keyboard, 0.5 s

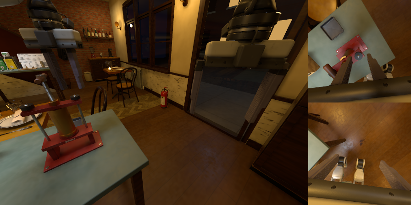R 178 151 235, 0 100 0, 96 0 -29, 128. L -294 116 357, 1 100 0, 99 0 16, 46. Base. Head 17 27. Camera 394, 0 46 89, 100 0 0

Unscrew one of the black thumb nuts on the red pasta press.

L> a4 f38 s5 e23 x4
